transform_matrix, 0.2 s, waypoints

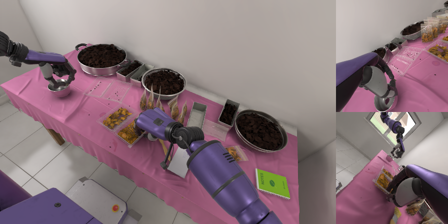R 582 -140 37, 18 34 -92, 12 92 36, 6, tips 26 65 217, 41 96 220, 10 97 219, -18 73 103, -38 72 94. L 589 410 108, 4 -13 -99, -99 14 -6, 0, tips 28 -67 195, 32 -97 198, 11 -77 116, -18 -72 103, -38 -71 94. Camera 169 -429 779, 62 25 -74, 47 -87 10
right matrix: -0.976 0.118 0.181 0.582 0.174 0.925 0.338 -0.140 -0.128 0.362 -0.923 0.037; gripper: 0.006; thumb: 0.026 0.065 0.217; index: 0.041 0.096 0.220; middle: 0.010 0.097 0.219; ring: -0.018 0.073 0.103; little: -0.038 0.072 0.094
left matrix: -0.146 -0.988 0.043 0.589 -0.982 0.140 -0.130 0.410 0.123 -0.061 -0.991 0.108; gripper: 0.000; thumb: 0.028 -0.067 0.195; index: 0.032 -0.097 0.198; middle: 0.011 -0.077 0.116; ring: -0.018 -0.072 0.103; little: -0.038 -0.071 0.094

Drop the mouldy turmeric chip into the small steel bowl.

right matrix: -0.976 0.117 0.182 0.582 0.174 0.925 0.336 -0.140 -0.129 0.360 -0.924 0.036; gripper: 0.000; thumb: 0.027 0.070 0.216; index: 0.040 0.093 0.219; middle: 0.011 0.097 0.218; ring: -0.017 0.073 0.103; little: -0.037 0.072 0.094
left matrix: -0.133 -0.990 0.040 0.584 -0.983 0.127 -0.132 0.474 0.126 -0.057 -0.990 0.090; thumb: 0.030 -0.070 0.194; index: 0.034 -0.094 0.196; ring: -0.018 -0.073 0.103; little: -0.037 -0.071 0.094
